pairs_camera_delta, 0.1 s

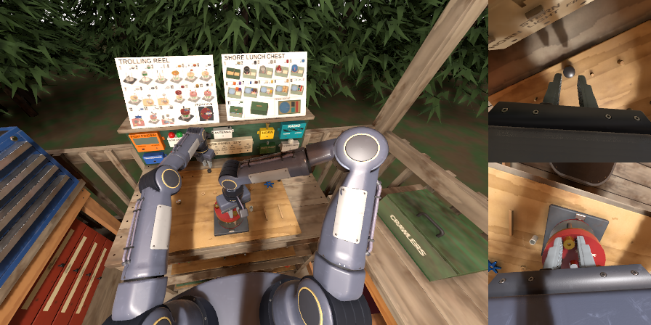R -36 195 633, 0 71 70, -88 33 -34, 23. L -204 11 912, 6 62 78, 93 26 -27, 25. Base. Camera 723, 0 -71 -70

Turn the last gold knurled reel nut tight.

R: position x=+0 y=+0 z=+0 rotation rx=-0.1 ry=+17.1 rz=+16.8 grip=-23 | L: position x=+0 y=+0 z=+0 | base forward=+0 left=+0 turn_left=+0.0
